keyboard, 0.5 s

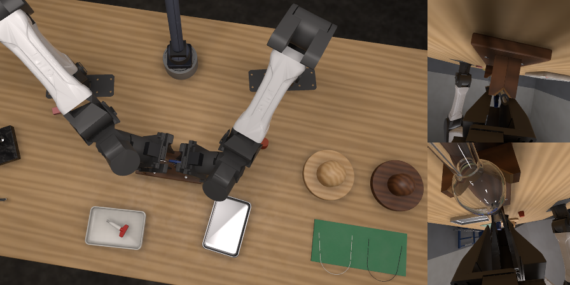R -112 825 132, 74 66 -12, 16 -1 99, 38. L -88 858 127, -88 45 13, -15 -1 -99, 18. Camera 914, 0 98 21, 100 0 0

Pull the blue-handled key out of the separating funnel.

R> s1 x38 L> x4
